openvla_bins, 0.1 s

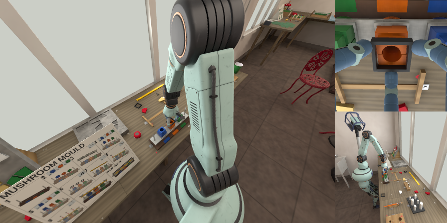R 21 59 744, 1 64 77, -97 20 -15, 48, tips 0 -34 147, 30 19 148, -23 13 147. Base. Camera 725, 0 -63 -78

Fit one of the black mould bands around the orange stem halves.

128 129 130 128 128 128 59 128 128 128 128 128 128 128 128 128 128 128 128
